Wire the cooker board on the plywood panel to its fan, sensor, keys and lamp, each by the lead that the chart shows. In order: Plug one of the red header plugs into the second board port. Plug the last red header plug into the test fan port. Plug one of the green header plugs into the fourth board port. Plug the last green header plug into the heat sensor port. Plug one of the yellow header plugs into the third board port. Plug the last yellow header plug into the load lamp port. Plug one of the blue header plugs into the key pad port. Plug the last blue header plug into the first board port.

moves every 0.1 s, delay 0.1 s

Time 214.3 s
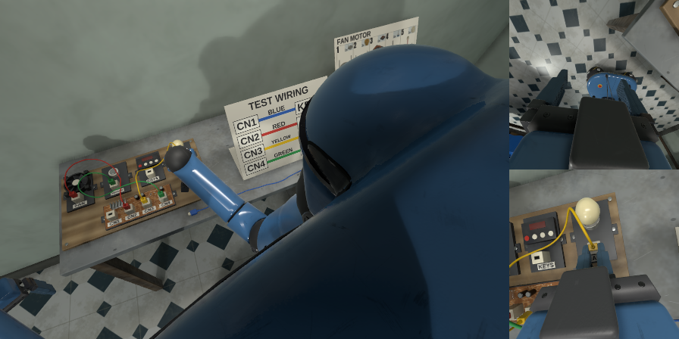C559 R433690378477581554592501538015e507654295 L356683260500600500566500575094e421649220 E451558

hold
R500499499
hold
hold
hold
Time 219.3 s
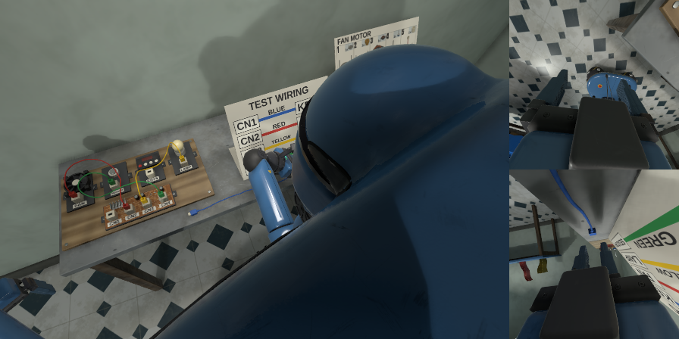C559 R543691374575557534459500591025e525657279 L356683260500600500566500575094e421649219 E451558

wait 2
R504502502
R509506504
R514509506
R517511507
R516513506500499500500
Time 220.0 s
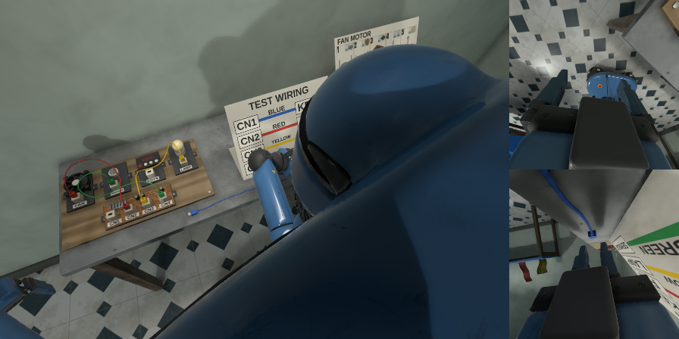C559 R547694376575557534459500591025e524657279 L356684260500600500566500575094e421649219 E451558

R512513505
R507511503
R503509502
R502505501
R501503500
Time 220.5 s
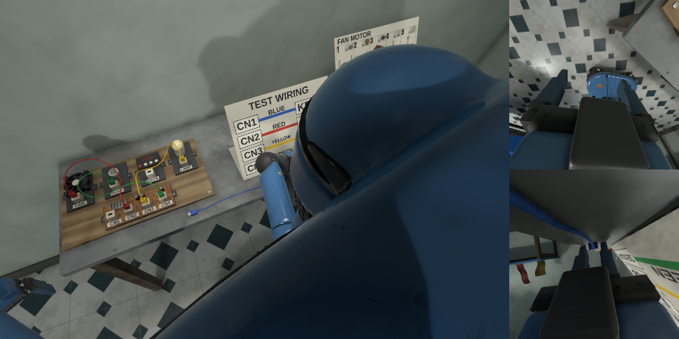C559 R552700378575557534458500591025e524657280 L356683260500600500566500575094e421649219 E451558

hold
hold
hold
R500501500500500500475
hold
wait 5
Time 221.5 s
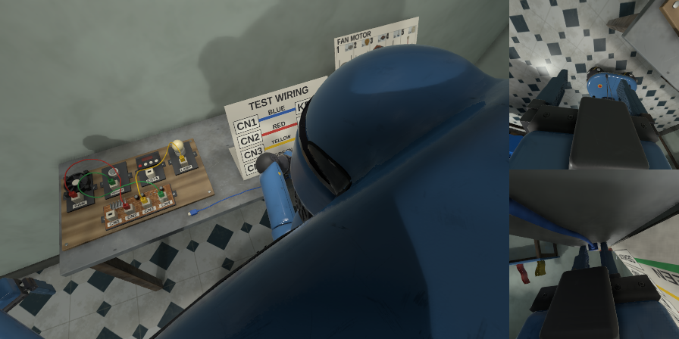C559 R552700378575557535458500591025e524657280 L356684260500600500566500575094e421649220 E451558

hold
hold
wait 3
R500498500
R500494500
R500485500
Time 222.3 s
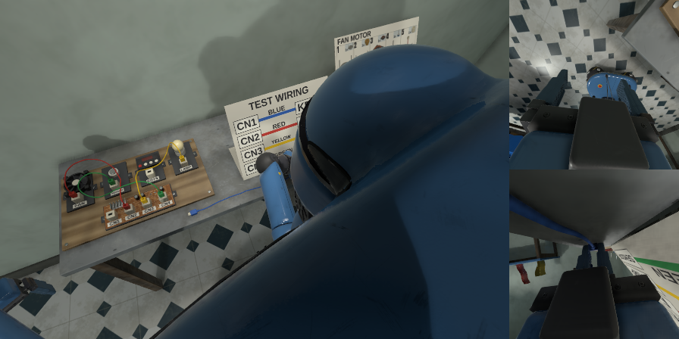C559 R552700378575557535458500591015e524657280 L356683260500600500566500575094e421649219 E451558

R498476499501501501500
R493466499504503505500
R488459499508504509500
R484459499510505511500
R482463498510506512500
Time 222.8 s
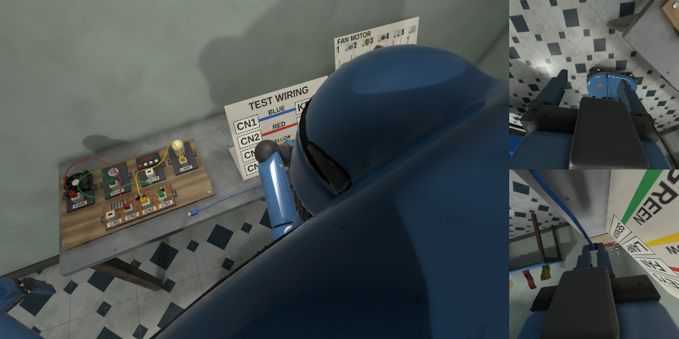C559 R548683378570561536462488592015e524657279 L356683260500600500566500575094e421649219 E451558

R480465499510506513500
R479467499511506514500
R479468499511506514500
R480469498510506514500
R479470498510505514500
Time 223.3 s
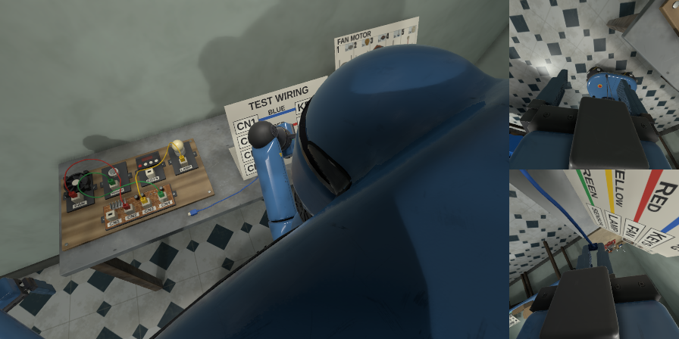C559 R537664377558569543479462590015e524657282 L356683260500600500566500575094e421649219 E451558

R478470499510505514500
R477472499509505515500
R475474499509504515500
R472478498509504515500
R468481497509504515500
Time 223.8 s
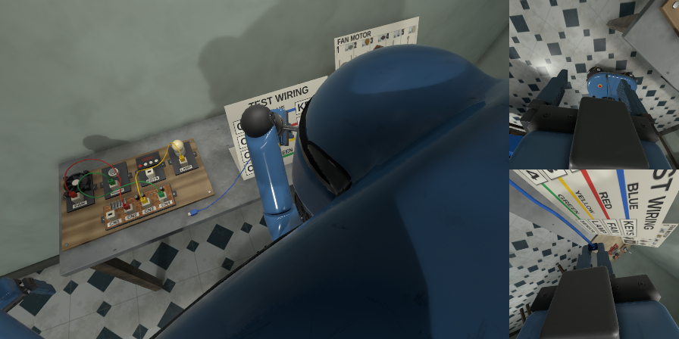C559 R524649376542575552500443582015e521656288 L356683260500600500566500575094e421649219 E451558

R466486497509504515500
R463491497508504516500
R461495497507504517500
R460497497507503517500
R458499497506503516500
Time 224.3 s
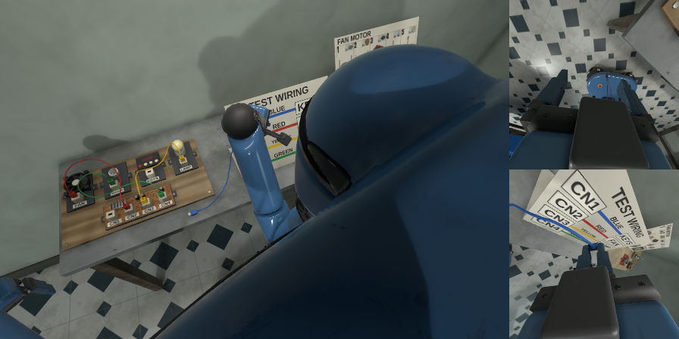C559 R504643374524576561525435571015e518656291 L356683260500600500566500575094e421649219 E451558

R456500496506503517500
R454500496505503518500
R453500495504504518500
R450500496502504517500
R448500496501504517500
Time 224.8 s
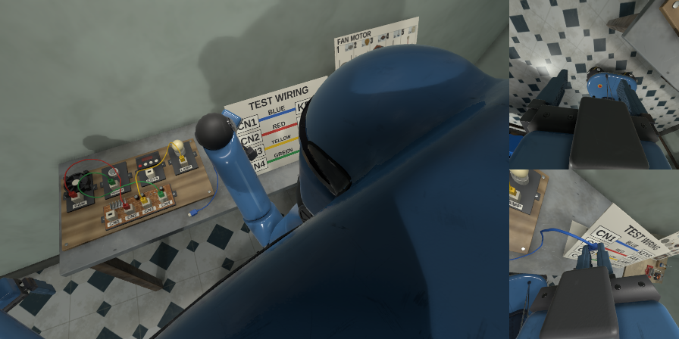C559 R478643372504574567551441562015e515656290 L356683260500600500566500575094e421649219 E451558

R447500495500504517500
R447500495499504516500
R447500495497504515500
R447500495496505514500
R447500495495506513500
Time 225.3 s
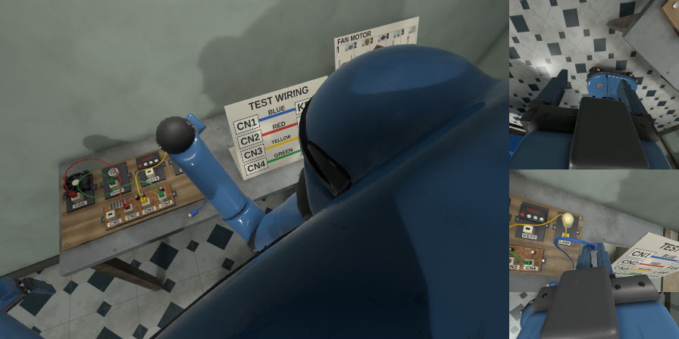C559 R449643369488574566571460558015e505654295 L356683260500600500566500575094e421649219 E451558

R448500495494506512500
R448500495493506511500
R448501495493506510500
R449507496493506509500
R452515496493507508500
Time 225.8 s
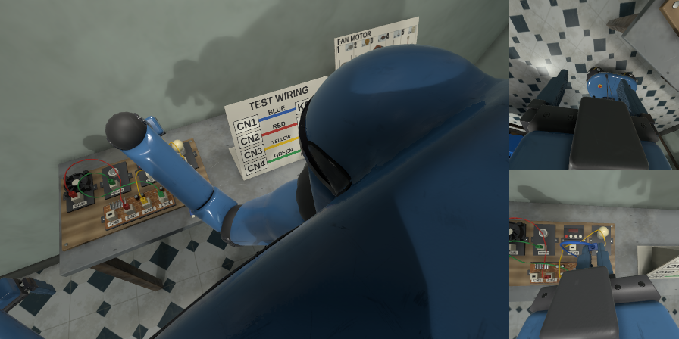C559 R420644366480578559584483551015e489647300 L356683260500600500566500575094e421649219 E451558

R462528496494507507500
R474540498494507507500
R486548499495506506500
R496552500496504504500
R501552500498502502500
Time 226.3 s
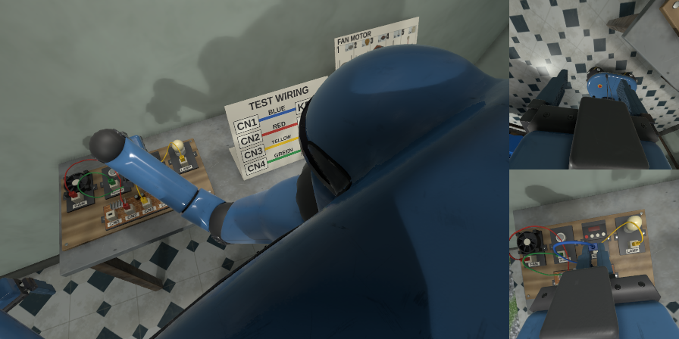C559 R405663365478582553591498540015e483644301 L357684260500600500566500575094e421649219 E451558

R502548500
R501538500
R501527500
R501515500
R501507500
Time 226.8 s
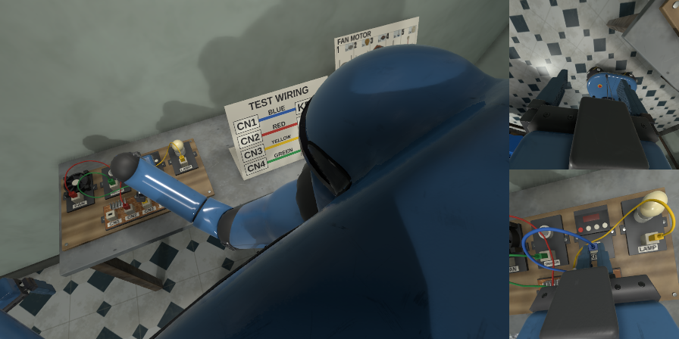C559 R405684365478582552592500539015e488647299 L356684260500600500566500575094e421649219 E451558

hold
hold
R500500500
hold
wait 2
R500501500
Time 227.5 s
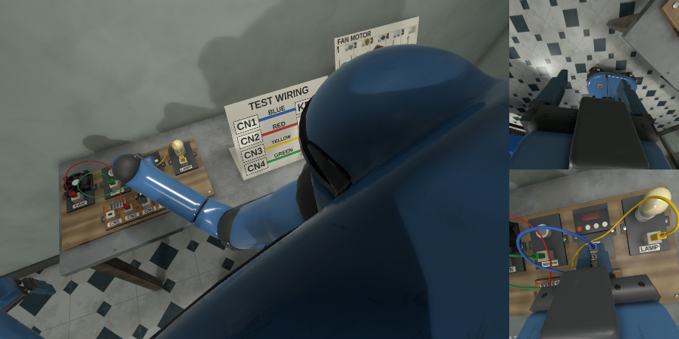C559 R405685365478582552592500540015e488648298 L356684260500600500566500575094e421649219 E451558

R500503501499500500500
R500505501
R500505500
R500505500
R500505500
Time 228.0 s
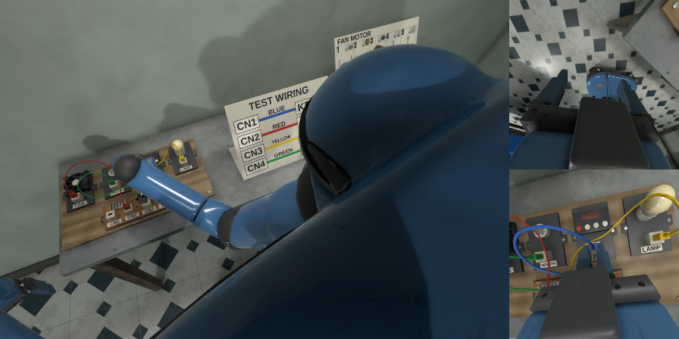C559 R405687365478583551592500539015e488647299 L356684260500600500566500575094e421649219 E451558

R501505500
R501506500
R500507500
R500508500
R500510500
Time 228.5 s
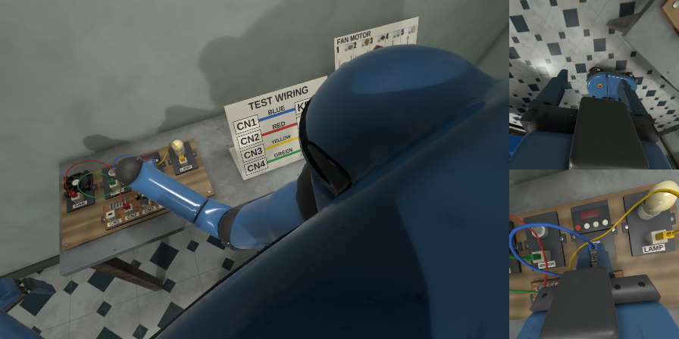C559 R404689366477582552592500539015e488648299 L356683260500600500566500575094e421649220 E451558

R501511500
R501511500
R501510500
hold
hold
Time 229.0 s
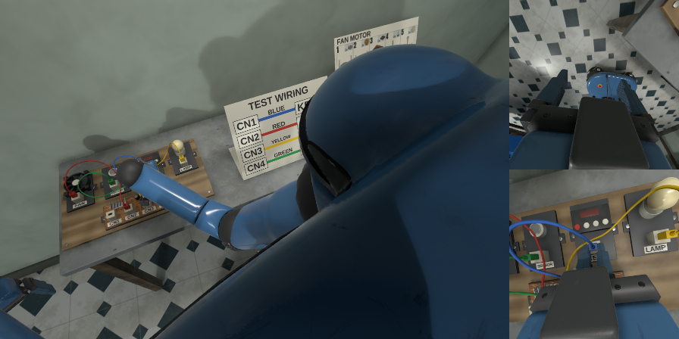C559 R404690366477582553592500540015e488648299 L356683260500600500566500575094e421649220 E451558

R500504500
R500500499498500499510
hold
R500499499
hold
hold
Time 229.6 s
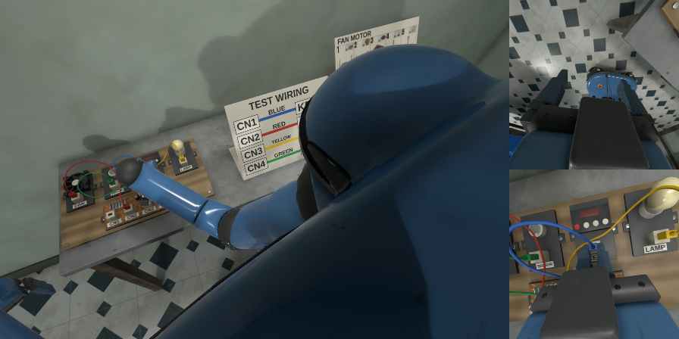C559 R405690365478583552592500539020e489648298 L356683260500600500566500575094e421649219 E451558

hold
hold
hold
R501498499
R502494497
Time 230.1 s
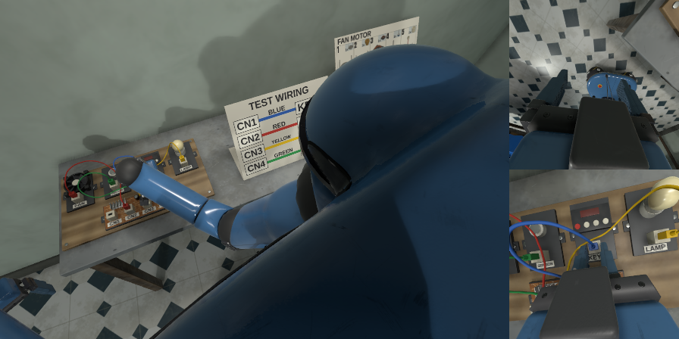C559 R405690365478583551592500540025e489648298 L356683260500600500566500575094e421649219 E451558

R503488493
R504480490
R506467486
R507455485
R505449488
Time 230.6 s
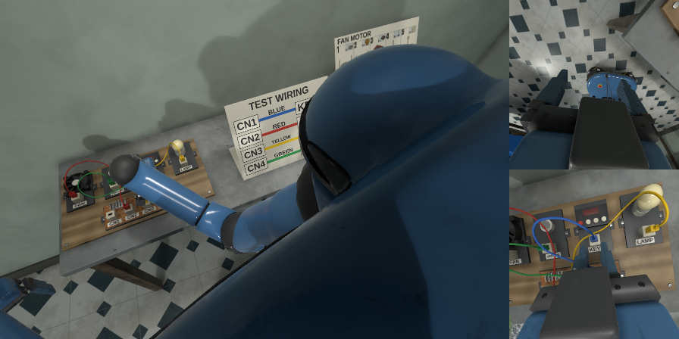C559 R407678360477583551592500540025e490649297 L356684260500600500566500575094e421649219 E451558

R503447493
R501446498500501501500
R500448500499502503500
R501453501497505508500
R503459502495508513500
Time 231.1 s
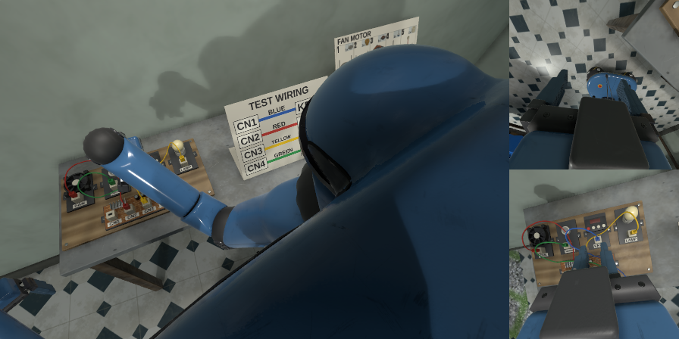C559 R408649357475582551592505538025e484645299 L356684260500600500566500575094e421649219 E451558

R507464504494508516500
R511468506494507516500
R517477509494507516500
R523486511493507516500
R527493508492506516500
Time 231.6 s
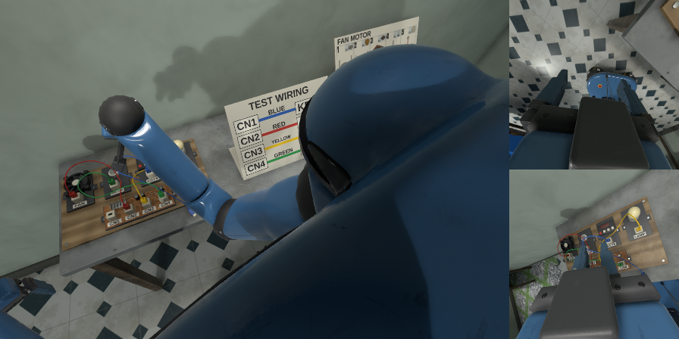C559 R413634360460579547591533524025e485645304 L356684260500600500566500575094e421649219 E451558

R530497503491505516500
R530499496490504515500
R529500489489503514500
R527500484488503514500
R525500482487503513500
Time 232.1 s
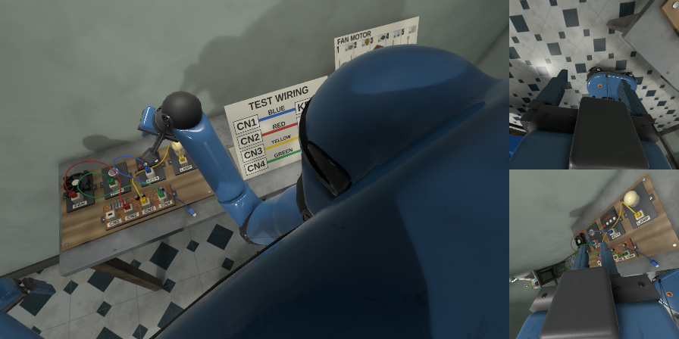C559 R430632358440571536577563505025e500651302 L356683260500600500566500575094e421649219 E451558

R524501481486502512500
R524503480485502510500
R523506480484502509500
R521510481483502508500
R518515483482501506500
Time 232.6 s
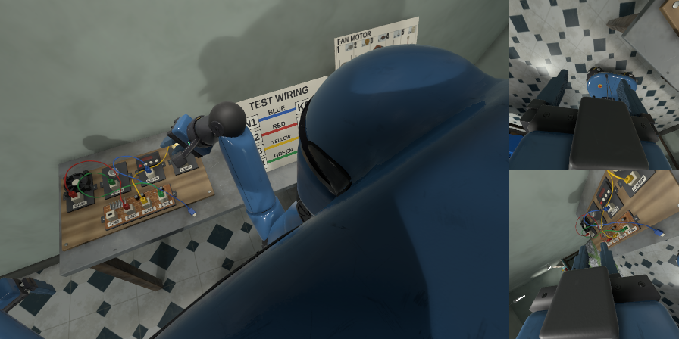C559 R443634348427565520562576482025e515655293 L356683260500600500566500575094e421649219 E451558

R515519485482501504500
R512523489482502503500
R510525491482502502500
R507526493482502501500
R505526495481503500500
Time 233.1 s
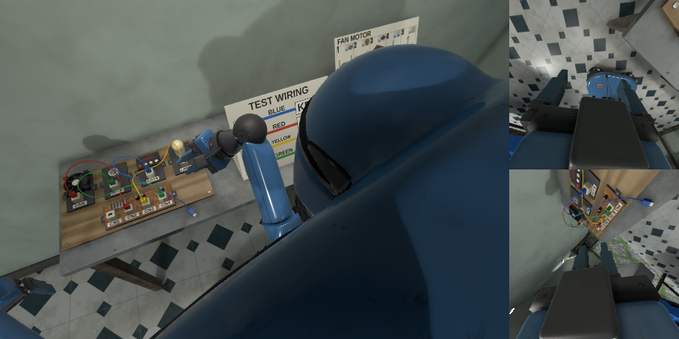C559 R450645341422563501556569454025e522657283 L356683260500600500566500575094e421649219 E451558

R503526496481504500500
R503526496482504499500
R503526496482504498500
R503526496482504497500
R503526496483504497500
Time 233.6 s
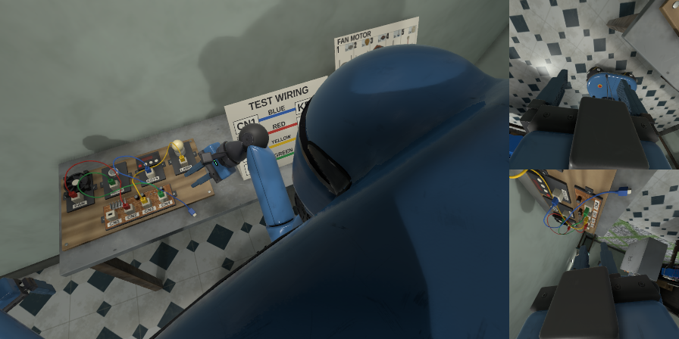C559 R452660338423561484552547429025e524657280 L356683260500600500566500575094e421649219 E451558

R503527497483505497500
R503527497483506496500
R503527496483506496500
R503528496484506496500
R503527496485506496500
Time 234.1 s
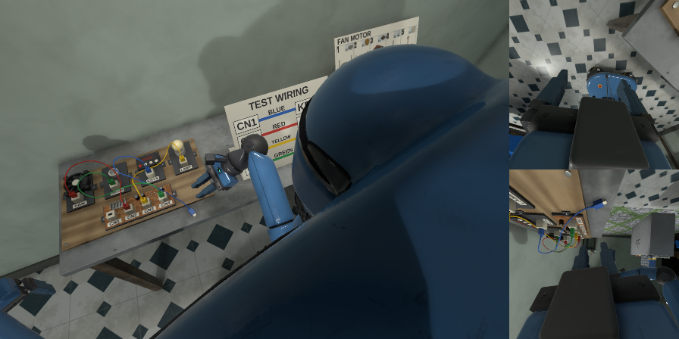C559 R454675336424559472546518413025e524657279 L356683260500600500566500575094e421649219 E451558

R502522497488505496500
R502516498492504497500
R501509499496502498500
R501504499498501499500
R500501500
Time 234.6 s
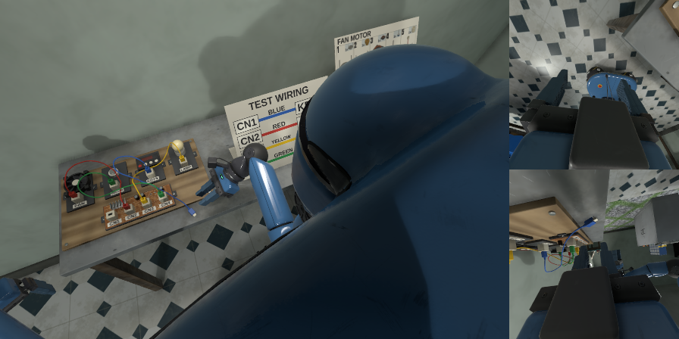C559 R454684335425557467540500409025e524657279 L356683260500600500566500575094e421649219 E451558

hold
hold
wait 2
R506499500 L503500502500502500460
R513499500 L507500506501505501460
R523500501 L513500510502509501460
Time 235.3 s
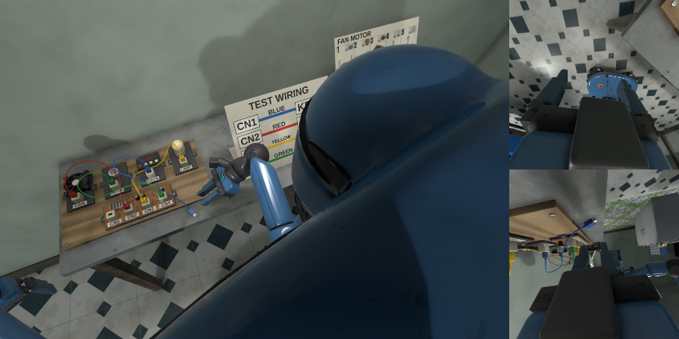C559 R456684335425558467540500408025e525657279 L357684261500600500567500574094e421649219 E451558

R532500502 L517500514503513502500
R533500502 L520500517504516503460
R528500502 L520500517503517503460
R519500501 L520501517503518503464
R511500501 L519501517503518503500
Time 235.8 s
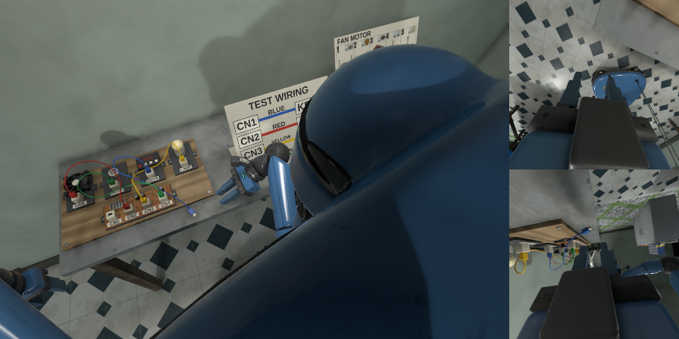C559 R471684336425557467540500408025e524657276 L367684269496600506585500553040e428651219 E451558

R506500501 L518501516503517503500
R502500500 L518500515503517503500
L518500515502518504500
L518500515502518504500
L517501514502518504500
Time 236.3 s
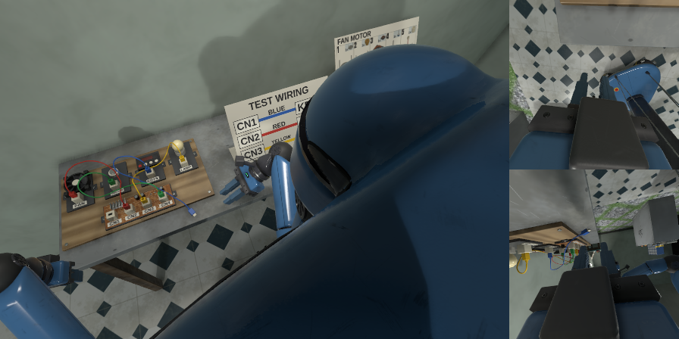C559 R473684336425557467540500408025e524657276 L377684278492599513598505521025e434653217 E451558

L516501514502517504500
L516501514501517504500
L516500514501518504500
L516500513501518504500
L517500513500517504500
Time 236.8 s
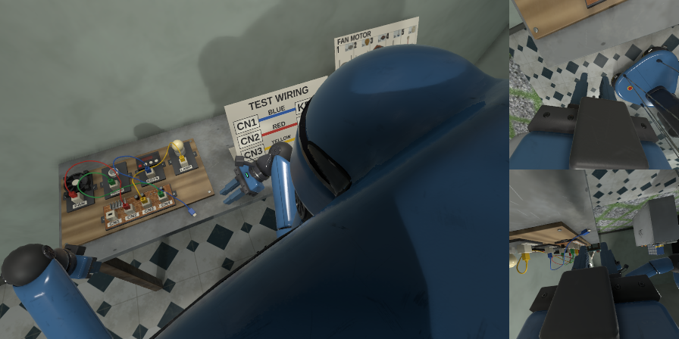C559 R473684336425557467540500408025e524657276 L386685285490598518598512487025e439654216 E451558

L516500514500517504500
L516500513500518504500
L516501513499518504500
L516501513499517504500
L515500513499517504500
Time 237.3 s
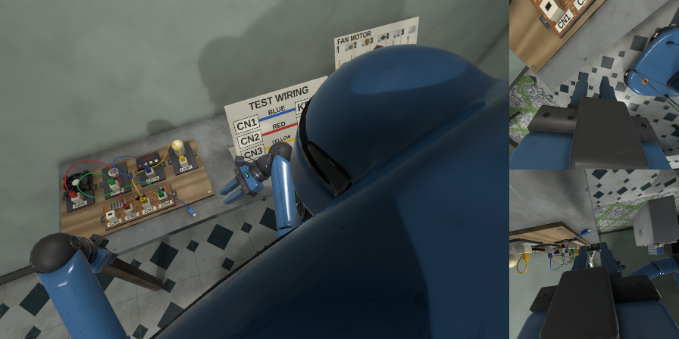C559 R473684336425557467540500408025e524657276 L395685293489597521587520456025e442654217 E451558

L515500513499518504500
L516500513498518504500
L516500513498517504500
L516500513498517504500
L516501513497518503500
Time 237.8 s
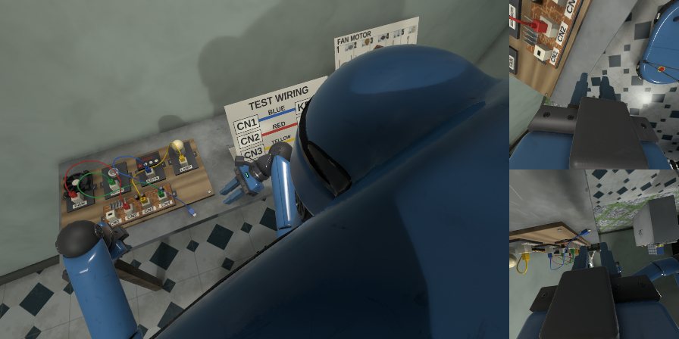C559 R473684336425557467540500408025e524657276 L404685300488597521566524429025e443654219 E451558

L516501513497518503500
L516500513497517503500
L516500513497517502500
L516500513497518502500
L516500513496518502500
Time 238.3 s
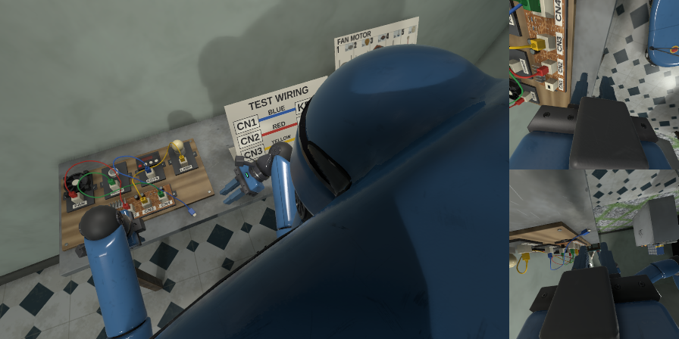C559 R473684336425557467540500408025e524657276 L412685307490598519537522410025e444653224 E451558

L516500513496517502500
L516500514496517502500
L517501514496518501500
L517500514496518501500
L517500514496517501500
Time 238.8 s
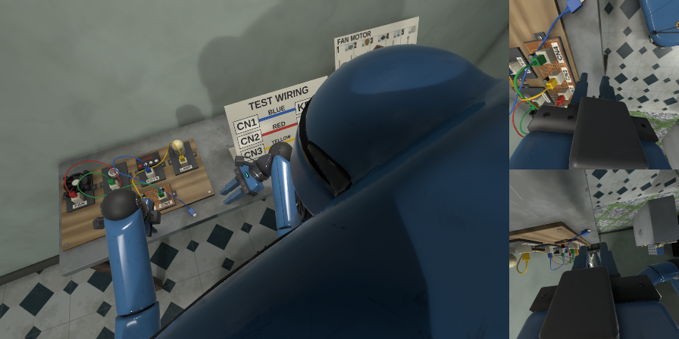C559 R473684336425557467540500408025e524657276 L422686315492599514504515401025e445651231 E451558

L517500514496517500500
L518500514496518500500
L519501515496518500500
L519501516496517499500
L519501516496517499500
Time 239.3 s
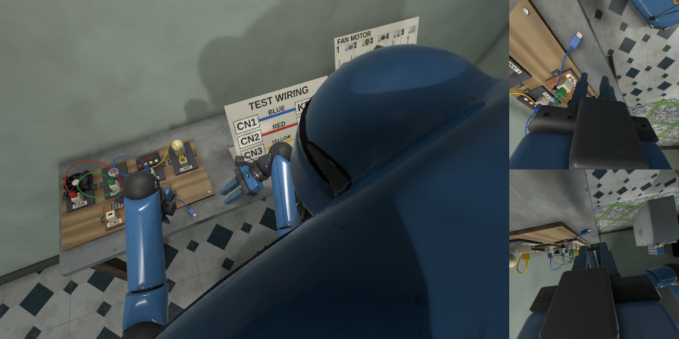C559 R473684336425558467540500408025e524657276 L432687323495600508470507405025e446647240 E451558

L520501516496517499500
L521502516496517499500
L519504515496516498500
L514506511497513498500
L508506507499509499500
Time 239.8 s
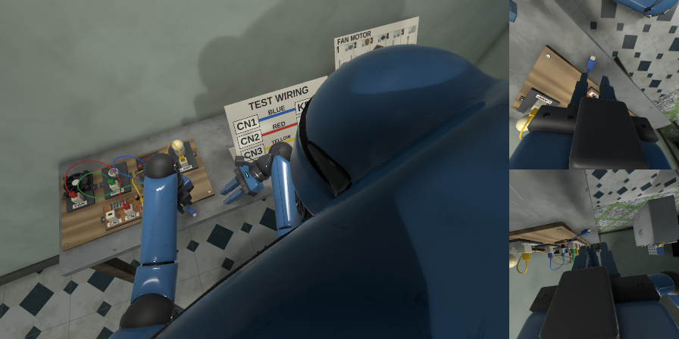C559 R473684336425557467540500408025e524657276 L442688331499600501442501418025e448641251 E451558

L504505503500505500500
L501503501500502500500
hold
hold
hold
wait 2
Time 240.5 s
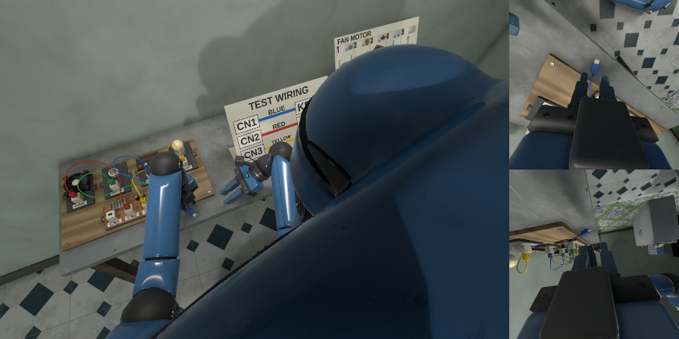C559 R473684336425557467540500408025e524657276 L443690333500600500437500422025e449639253 E451558

L501505499502502502500
L501512498504504505500
L500518499507505508500
L499521501508506509500
L500519501505504506500
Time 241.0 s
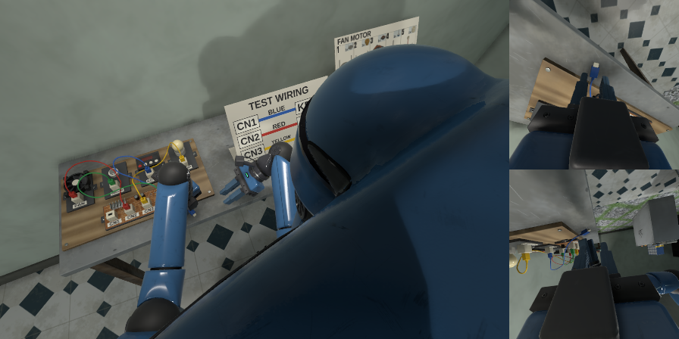C559 R473684336425557467540500408025e524657276 L444696332492599508432500426025e451642249 E451558

L500514500502501502500
L499509500
L499505500
hold
hold
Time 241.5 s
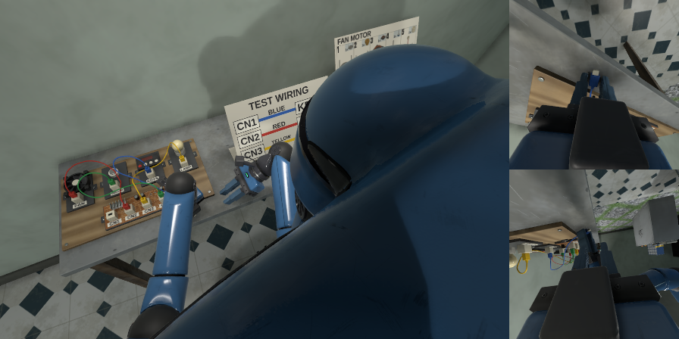C559 R473684336425557467540500408025e524657276 L443702333488599511431500428025e452644246 E451558

L500499500500500500475
hold
L500500500
hold
hold
hold
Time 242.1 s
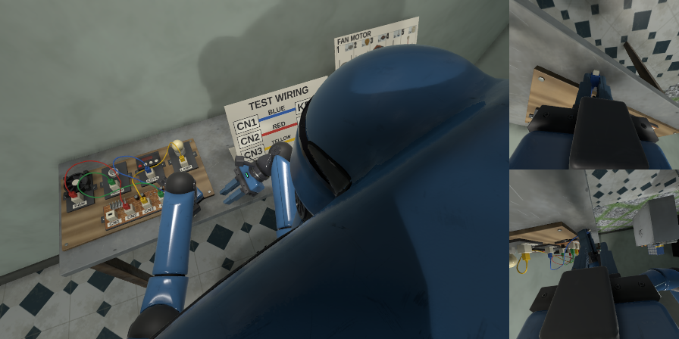C559 R473684336425557467540500408025e524657276 L443702333488599511431500428015e452644246 E451558

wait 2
L499494501
L497487502
L493477503
L490467504
L488457504500499500500
